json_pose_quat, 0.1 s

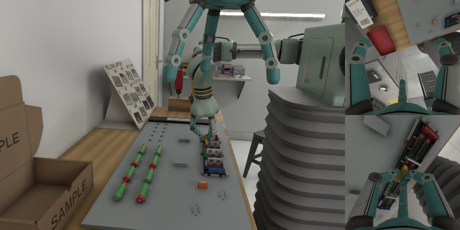R 406 -33 58, -15 -13 -98, -99 2 15, 6, tips 0 -14 146, 7 7 144, -6 7 144. L 424 424 334, 0 0 -100, 17 -99 0, 142, tips 0 82 147, 71 -41 147, -71 -41 147. Base. Camera 450 828 376, 9 -96 -27, -99 -10 3
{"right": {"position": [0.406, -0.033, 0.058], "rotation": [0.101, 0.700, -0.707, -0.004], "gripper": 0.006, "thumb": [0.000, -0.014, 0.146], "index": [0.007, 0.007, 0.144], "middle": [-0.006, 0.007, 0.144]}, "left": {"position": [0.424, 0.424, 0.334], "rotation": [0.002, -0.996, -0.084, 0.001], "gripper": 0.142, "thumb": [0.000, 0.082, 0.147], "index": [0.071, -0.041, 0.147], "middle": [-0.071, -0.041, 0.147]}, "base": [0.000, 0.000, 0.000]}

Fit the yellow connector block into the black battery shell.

{"right": {"position": [0.408, -0.034, 0.053], "rotation": [0.094, 0.703, -0.705, 0.000], "gripper": 0.000, "thumb": [0.000, -0.005, 0.142], "index": [0.004, 0.003, 0.142], "middle": [-0.003, 0.002, 0.142]}}
